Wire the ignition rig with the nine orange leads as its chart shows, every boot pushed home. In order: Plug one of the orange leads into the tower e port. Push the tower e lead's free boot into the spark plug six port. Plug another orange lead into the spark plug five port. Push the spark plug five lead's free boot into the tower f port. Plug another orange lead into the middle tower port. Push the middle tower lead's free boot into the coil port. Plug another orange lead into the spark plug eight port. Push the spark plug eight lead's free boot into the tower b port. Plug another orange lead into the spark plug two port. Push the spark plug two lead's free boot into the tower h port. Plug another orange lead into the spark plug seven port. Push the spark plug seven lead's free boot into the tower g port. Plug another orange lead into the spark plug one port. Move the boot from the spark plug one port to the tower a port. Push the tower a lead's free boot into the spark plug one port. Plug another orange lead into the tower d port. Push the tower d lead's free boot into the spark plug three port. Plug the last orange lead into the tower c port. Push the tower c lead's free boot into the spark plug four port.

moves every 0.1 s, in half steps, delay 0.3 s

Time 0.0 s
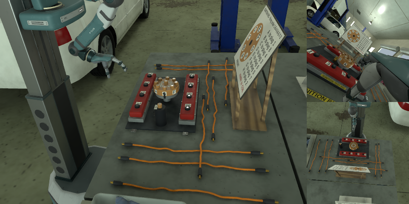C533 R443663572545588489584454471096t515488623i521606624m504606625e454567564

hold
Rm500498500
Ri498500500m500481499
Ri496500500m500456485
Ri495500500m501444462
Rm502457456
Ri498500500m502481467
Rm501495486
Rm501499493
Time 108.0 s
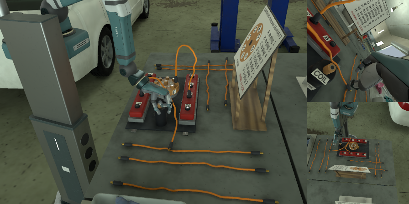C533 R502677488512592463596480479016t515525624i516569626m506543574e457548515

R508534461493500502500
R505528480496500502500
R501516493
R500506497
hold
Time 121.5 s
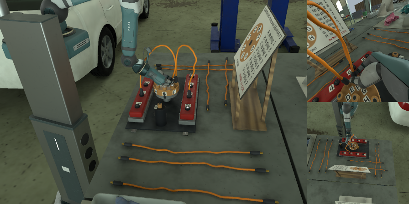C533 R512670552565556552543529415004t518532625i516556625m506545562e469547548

R499508499t500531487i505472486
R499510499
R500510500t499530487
R500508500
R500510497
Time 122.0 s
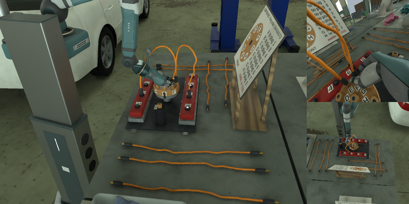C533 R512671551565556551543528414004t518532625i516557626m506545562e469548548

R500510497
hold
Rt497530488
hold
hold
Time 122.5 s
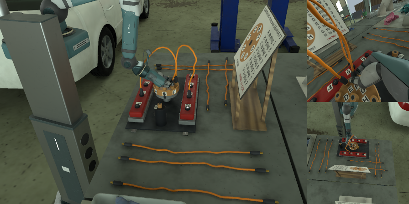C533 R512672551565556551543529414004t519532624i517556626m506545562e470550548

Rt496530487
hold
hold
hold
R501504496t495530487
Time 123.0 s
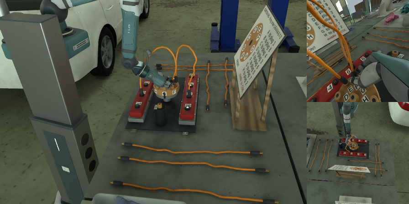C533 R512672551565556551543528414004t519531625i517556626m506545562e470550548

R504498496
R504496496
R503494494
R501492496
R503492494
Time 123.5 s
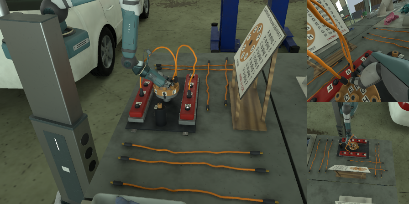C533 R512672551565556551543529414004t517531625i517556626m506545562e469549548

R503494494
hold
hold
hold
R501496493
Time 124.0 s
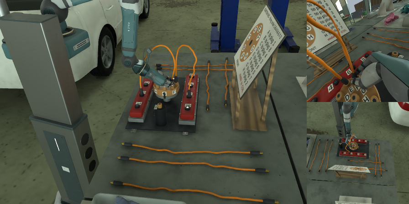C533 R512671551565556552543529414004t513531624i517556626m506545562e469547548

hold
R502500491
R501504493
R500506494
R500510494
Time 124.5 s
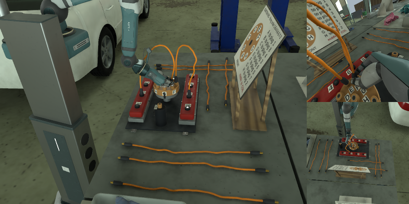C533 R512670551565556551543529414004t513531624i517556626m506545562e469547548

R500512494
R501512496
R503512494
R501514493
R501514493
